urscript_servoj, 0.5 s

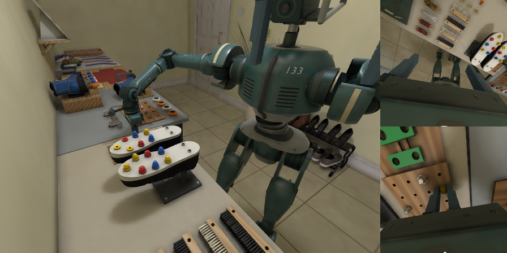R joints 72 89 -91 102 -94 71 30, 358 -488 31, 1 1 -100, -27 -96 -1, 17. L joints 148 14 -131 59 -34 105 -148, 470 151 481, 0 0 -100, 0 -100 0, 110. Torso joints 369. Base. Camera 728 203 527, -63 -58 -52, -68 74 1
servoj([1.2652, 1.5499, -1.5939, 1.7801, -1.6413, 1.2402, 0.5163]) # right
rq_move(215) # right
servoj([2.5862, 0.2508, -2.2815, 1.0359, -0.5904, 1.8348, -2.5911]) # left
rq_move(0) # left
set_torso([0.369])
set_base([0.000, 0.000, 0.0000])

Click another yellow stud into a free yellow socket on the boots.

servoj([1.2903, 1.5676, -1.5580, 1.7999, -1.6275, 1.2996, 0.5146]) # right
rq_move(255) # right
servoj([2.5870, 0.2519, -2.2815, 1.0375, -0.5904, 1.8343, -2.5908]) # left
